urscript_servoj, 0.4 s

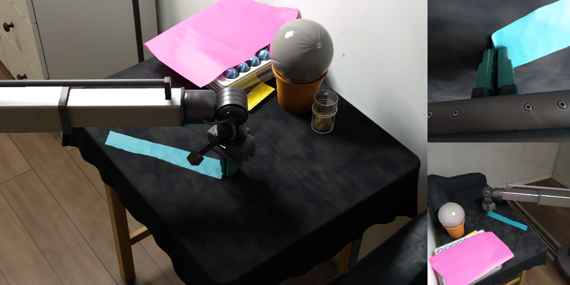R joints 36 214 214 0 -90 -49, 721 -485 13, 0 0 -100, -23 97 0, 4. Torso joints 445. Camera 56 -1354 1199, 41 57 -71, 81 -59 -1
servoj([0.6264, 0.214, 0.214, 0.0013, -1.5749, -0.8609])
rq_move(244)
set_torso([0.445])

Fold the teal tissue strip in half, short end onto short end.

servoj([0.6186, 0.205, 0.205, -0.0318, -1.4908, -0.8529])
rq_move(255)
set_torso([0.444])
